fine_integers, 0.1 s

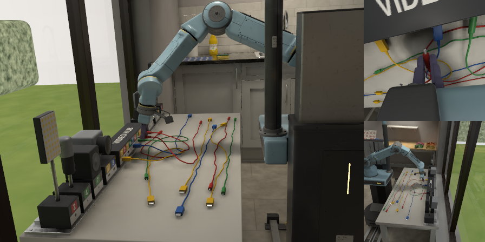R 43 637 82, 0 21 -98, 100 -1 0, 10. Base. Camera -1181 291 469, 95 16 -26, 14 -99 -6
4273,63722,8199,-21149,-21016,-2317,1014,0,0,0

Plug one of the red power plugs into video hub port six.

8748,64293,6225,-21145,-21013,-2347,0,-8,-2,1
